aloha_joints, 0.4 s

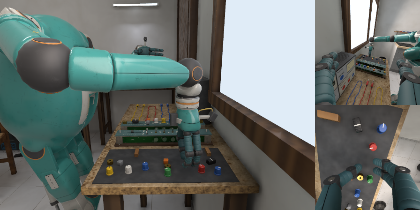R joints 56 60 -51 85 -105 86 -71, 497 -336 39, 0 -1 -100, 25 -97 1, 23, tips 0 -21 145, 12 20 147, -12 20 147. L joints 19 38 37 111 -60 91 -128, 368 293 339, 29 -96 -7, -96 -29 4, 126, tips 0 75 145, 12 -74 147, -12 -74 147. Torso joints 486. Base. Camera 425 -809 314, -1 97 -25, 100 1 -2
[0.331, 0.666, 0.643, 1.934, -1.044, 1.594, -2.236, 1.00, 0.000, 0.075, 0.145, 0.012, -0.074, 0.147, -0.012, -0.074, 0.147, 0.985, 1.051, -0.889, 1.483, -1.835, 1.504, -1.247, 0.18, 0.000, -0.021, 0.145, 0.012, 0.020, 0.147, -0.012, 0.020, 0.147, 0.486, 0.000, 0.000, 0.000]

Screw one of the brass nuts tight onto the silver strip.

[0.331, 0.666, 0.643, 1.934, -1.044, 1.594, -2.236, 1.00, 0.000, 0.075, 0.145, 0.012, -0.074, 0.147, -0.012, -0.074, 0.147, 0.997, 1.095, -0.893, 1.552, -1.803, 1.518, -1.457, 0.19, 0.000, -0.021, 0.145, 0.012, 0.020, 0.146, -0.012, 0.020, 0.146, 0.486, 0.000, 0.000, 0.000]
